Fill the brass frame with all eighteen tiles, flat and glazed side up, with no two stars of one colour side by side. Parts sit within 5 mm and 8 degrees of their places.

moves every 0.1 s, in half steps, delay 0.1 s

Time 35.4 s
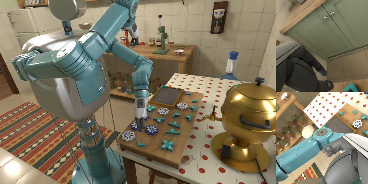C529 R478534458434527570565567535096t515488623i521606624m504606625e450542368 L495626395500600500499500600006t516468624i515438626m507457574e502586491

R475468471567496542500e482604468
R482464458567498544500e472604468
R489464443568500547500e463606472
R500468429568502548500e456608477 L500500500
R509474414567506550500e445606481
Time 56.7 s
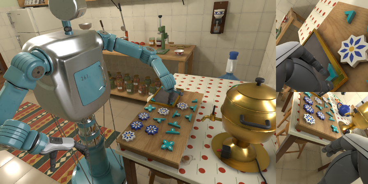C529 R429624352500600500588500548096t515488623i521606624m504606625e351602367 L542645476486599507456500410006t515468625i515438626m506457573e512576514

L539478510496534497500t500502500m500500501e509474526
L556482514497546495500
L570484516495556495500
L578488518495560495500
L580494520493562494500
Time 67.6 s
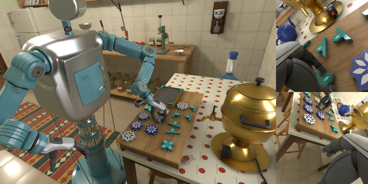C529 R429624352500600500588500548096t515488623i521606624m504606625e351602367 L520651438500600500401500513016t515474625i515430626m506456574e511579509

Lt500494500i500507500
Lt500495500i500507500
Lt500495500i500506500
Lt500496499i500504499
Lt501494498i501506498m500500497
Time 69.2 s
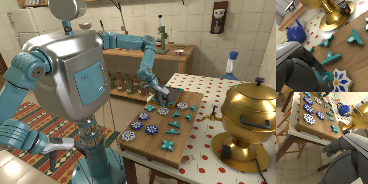C529 R429624352500600500588500548096t515488623i521606624m504606625e351602367 L530639467500600500403500525008t515468624i515436626m507456568e511565542

L544492623502514500500e445470617
L544496623500512500500e437470608
L542500623500512500500m500500499e434472595
L542504623500514500500
L542510623500514500500
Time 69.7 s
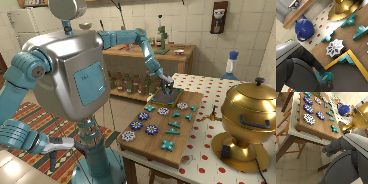C529 R429624352500600500588500548096t515488623i521606624m504606625e351602367 L542638499500600500407500537008t515468624i515436626m507456567e495557569

L543514621500512500500
L539518608500510500500
L533520590500510500500
L524518564502508498500
L516516542502506498500
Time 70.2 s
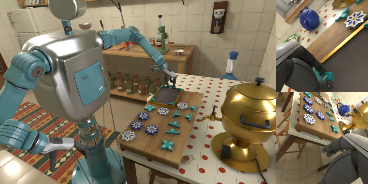C529 R429624352500600500588500548096t515488623i521606624m504606625e351602367 L551642524500600500411500545008t515468624i515436626m507456567e485556578

R500500500 L508510520
hold
hold
hold
L498504500
L496508499500502500500
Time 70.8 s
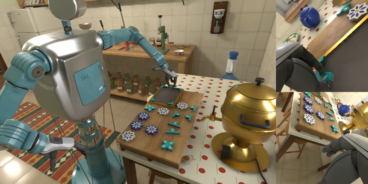C529 R429624352500600500588500548096t515488623i521606624m504606625e351602367 L552644527501600500412500547008t515468624i515436626m507456567e485556578

L496516499
L498520500
L500520500
L502516502
L502508502
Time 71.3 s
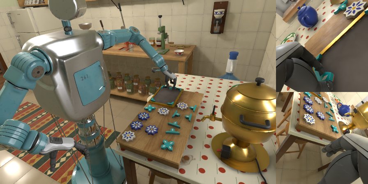C529 R429624352500600500588500548096t515488623i521606624m504606625e351602367 L551648527500600500412500547008t515468624i515436626m507456567e486557576

L501504504
L501502504
hold
L502500502
hold
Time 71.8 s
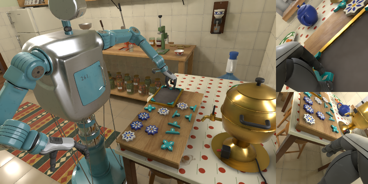C529 R429624352500600500588500548096t515488623i521606624m504606625e351602367 L552649528501600500412500547008t515469624i515436626m507456567e487557576

hold
Lt500496500i500504499
Lt500499500i500501500
Lt500501500i500499500
Li500499500
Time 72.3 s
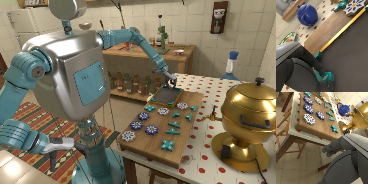C529 R429624352500600500588500548096t515488623i521606624m504606625e351602367 L552649528501600500412500547009t515469625i515436626m507456567e487557576

Lt500502500i500498500
Lt500502500i500497500
Lt500503500i500497500
Lm500500502
Lm500499503
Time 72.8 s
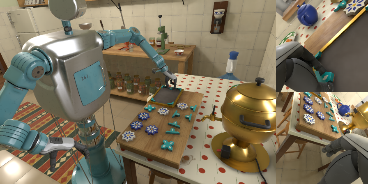C529 R429624352500600500588500548096t515488623i521606624m504606625e351602367 L552649528501600500412500547013t515472624i515432626m507456567e487557576

Lm500499504
L500498498i500501500m500500502
L500484498m499500502
L499468496t501502500i500499500m499500502
L497466477500502498500t501503500i500498499
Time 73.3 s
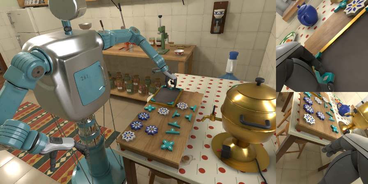C529 R429624352500600500588500548096t515488623i521606624m504606625e351602367 L552647528501600500412500547015t515473624i515432626m506455571e485556577

L493474452t500503500m500500502
L494480419500502500500
L491482396500502502500m500501501e541502468
L489484382m500501501e555504452
L489486375500502500500e561506439
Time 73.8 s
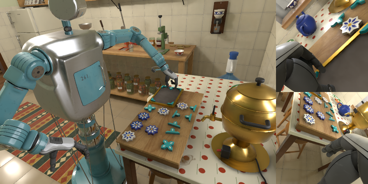C529 R429624352500600500588500548096t515488623i521606624m504606625e351602367 L550641509501600500413500549018t515476624i516430625m506456573e493557571

L487492373500504500500
L487496373
L487500373500502500500
L487500373500502500500
L485504372498504500500e547514397
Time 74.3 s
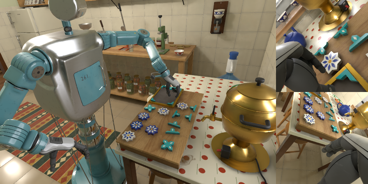C529 R429624352500600500588500548096t515488623i521606624m504606625e351602367 L546639476500600501414500551018t515476624i516430625m506456574e508561550

L487506373498504500500
L487508373
L486512377500502500500
L488518389500502500500
L491520406500502500500e502518411
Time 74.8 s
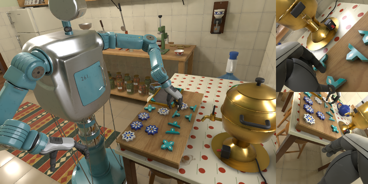C529 R429624352500600500588500548096t515488623i521606624m504606625e351602366 L543641443500600500415500553018t515476624i516430625m506456574e515567521

L493518433498502500500e499510434
L495516456498502500500e496510458
L498510481
L499504494
hold
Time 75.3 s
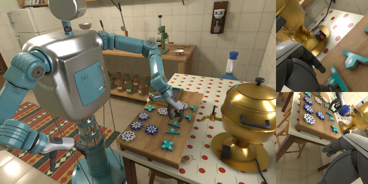C529 R429624352500600500588500548096t515488623i521606624m504606625e351602367 L541645430500600500416500554018t515476624i516430625m506456574e514569511

hold
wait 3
L502500502
hold
hold
hold
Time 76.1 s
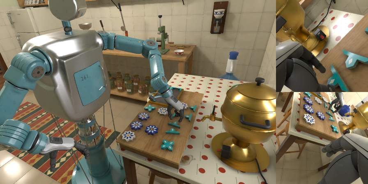C529 R429624352500600500588500548096t515488623i521606624m504606625e351602367 L541645430500600500416500554018t515476624i516430625m506456574e514569511

L500510500
L500522500
L500528500
L500524500
L500518500
L500510500t500497500i500501500
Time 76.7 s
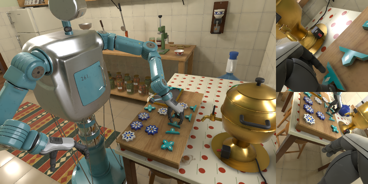C529 R429624352500600500588500548096t515488623i521606624m504606625e351602367 L542651430500600500416500554018t515476624i516430625m506456574e513572510

Lt500495500i500503500
Lt500495500
Lt500495500i500503500
Lt500496500i500503500
Lt500496500i500503500
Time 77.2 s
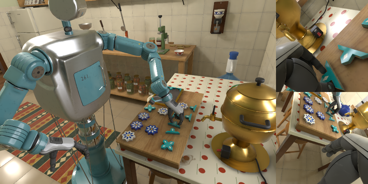C529 R429624352500600500588500548096t515488623i521606624m504606625e351602367 L541651430500600500416500554011t515470624i516433625m506456574e513573510

Lt500496500i500503500
Lt500501500i500501500
Lt500497499i500503499
Lt500495498i500504499m500500497
Lt500494498i500504499
L500490500m500500497
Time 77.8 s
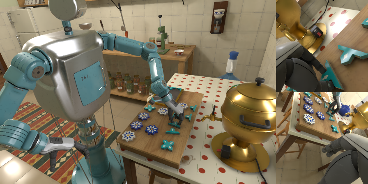C529 R429624352500600500588500548096t515488623i521606624m504606625e351602367 L541651430500600500416500554007t515468624i516435625m506456572e513573510

L500480502m500500497
L498470510i500505499m500500497
L496466522500498500500m500500497
L491462543
L489460565500496500500e505470566
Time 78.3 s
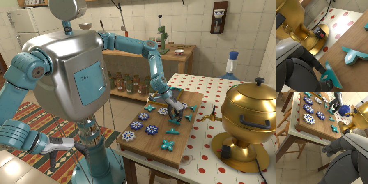C529 R429624352500600500588500548096t515488623i521606624m504606625e351602367 L541645433500600500416500553007t515468624i515435625m506456568e514569516

L484464587500496500500e499470586
L479472602500496500500e490474600
L477484612500496502500e480480606
L479494614502496502500e471486604
L477504614502496502500e463488601
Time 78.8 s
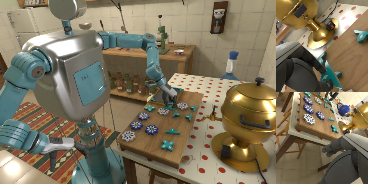C529 R429624352500600500588500548096t515488623i521606624m504606625e351602367 L536638458500600499414501550007t515468624i515435625m506456567e511562542

L478510610500496500500
L480518598500496500500
L484524580502496500500
L488524557
L495520536500498502500
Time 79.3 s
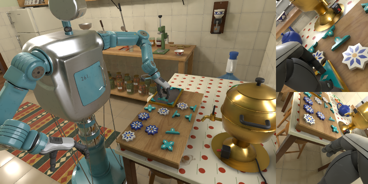C529 R429624352500600500588500548096t515488623i521606624m504606625e351602367 L531642483500600500412500547007t515468624i515435625m506456567e500562562

L499512516
L499506506
hold
hold
hold
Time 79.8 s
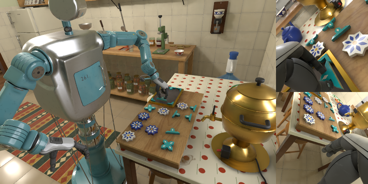C529 R429624352500600500588500548096t515488623i521606624m504606625e351602367 L531644487500600499412500547007t515468624i515435625m506456567e499562563

L498502500498498498500
L498506502497498495500
L498512502497498495500
L498520502
L500520500
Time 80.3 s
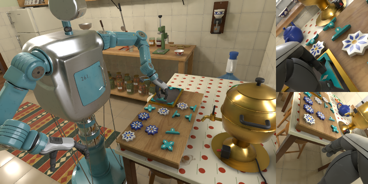C529 R429624352500600500588500548096t515488623i521606624m504606625e351602367 L530646487502600498411503546007t515468624i515435625m506456567e499564563

L500516498
L499508496
L497504495
hold
L498500498t499496500i501505499m500500499
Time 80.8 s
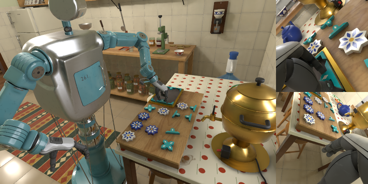C529 R429624352500600500588500548096t515488623i521606624m504606625e351602367 L530649486502600498411503546007t515468624i515435625m506456567e499565562

hold
hold
hold
hold
Lt500498499i500502499
Lt500501500i500501500
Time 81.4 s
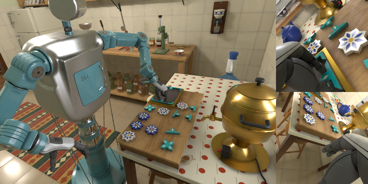C529 R429624352500600500588500548096t515488623i521606624m504606625e351602367 L530649486502600498411503546007t514468625i515435625m506456566e499565562

Li500499500
Lt500502500i500498500
Lt500502500i500498500
Lt500503500i500497500
Lt500504500i500499500m500500502
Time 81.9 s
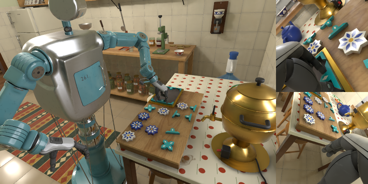C529 R429624352500600500588500548096t515488623i521606624m504606625e351602367 L530649486502600498411503546012t514471625i515432625m506456566e499565562

Lt501503500i500501500m500499504
L500492500i500501500
L500476500m500499503
L498464489500504500500t500505500i500495500m500500502
L496460471502508500500t500511500i500490500m500500502e513482488
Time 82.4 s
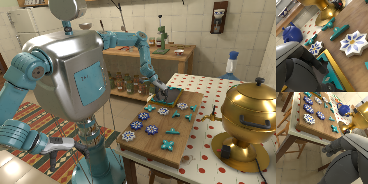C529 R429624352500600500588500548096t515488623i521606624m504606625e351602367 L530644485502600497412503546016t515475625i515431625m506456571e499563563

L494466442502516500500t500515500i500485500m500500502e528490463
L492476411502522502500t501514500i500487500m500500502e543494437
L490494398502524502500t500509500m500501502
L490510400502522500500
L491522423502518500500
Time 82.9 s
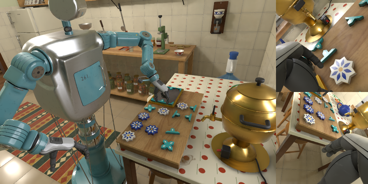C529 R429624352500600500588500548096t515488623i521606624m504606625e351602367 L527641464501600499421501561041t515492625i515415625m506456574e509563547

L494528450502514500500
L497522475500508500500
L498512489
hold
hold
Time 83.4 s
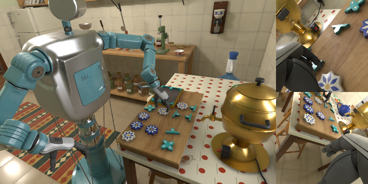C529 R429624352500600500588500548096t515488623i521606624m504606625e351602367 L526645457501600500425501566042t515492625i515415625m506457574e511566540

hold
L500512502
L500522502
L500526502
L500522500
L500518500
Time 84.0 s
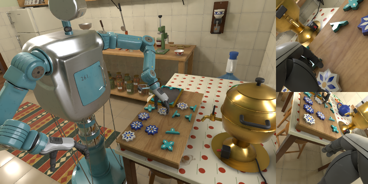C529 R429624352500600500588500548096t515488623i521606624m504606625e351602367 L526649457500600500425501566042t515492625i515415625m506457574e510569540

L500510498t500499500i500503500
Lt500497500i500505500
L500502500i500505500
Li500505500
Lt500498500i500505500
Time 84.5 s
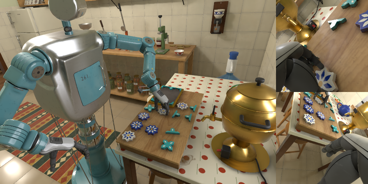C529 R429624352500600500588500548096t515488623i521606624m504606625e351602367 L526651457501600500425501566037t515490625i515420625m506457574e510570539

Lt500497500i500505500
Li500505500
Lt501501500i500501500
Lt501495499i501506499m500500499
Lt501488499i501512498m500500497
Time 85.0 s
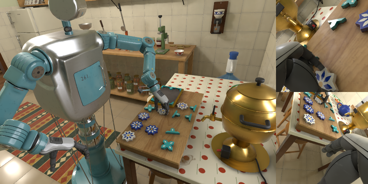C529 R429624352500600500588500548096t515488623i521606624m504606625e351602367 L526651457501600500425501566034t515489625i515424625m506457574e510570539

L500498500t500484498i501515497
L500488500m500500497
L502478502t501483498i502516497m500500497e504480503
L506470509t501483498m500500497
L512466521500496500500m500500497
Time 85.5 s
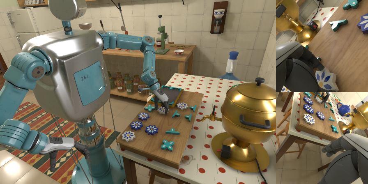C529 R429624352500600500588500548096t515488623i521606624m504606625e351602367 L527647458501600500425501566032t515488624i516425625m506456569e511567540

L522464543500492500500m500500497
L532462566500492500500
L544466584500490500500m500500497
L549474598502488500500
L554484605502486500500e459474571
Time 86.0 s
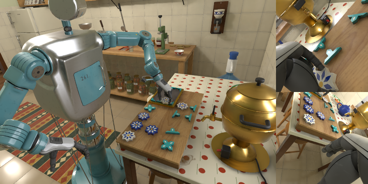C529 R429624352500600500588500548096t515488623i521606624m504606625e351602367 L536639476501600500420501560032t515487624i516425625m506456565e504560556

L554492607500486500500m500499498e459476561
L554500607500486500500
L554506605502488500500
L548514595502488500500
L541518580500490500500
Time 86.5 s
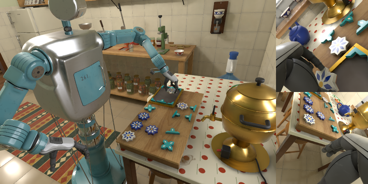C529 R429624352500600500588500548096t515488623i521606624m504606625e351602367 L550639503500600500413500550032t515487624i516425625m506455563e495556569

L529520557500492500500
L519516537
L509510518502498498500
hold
hold
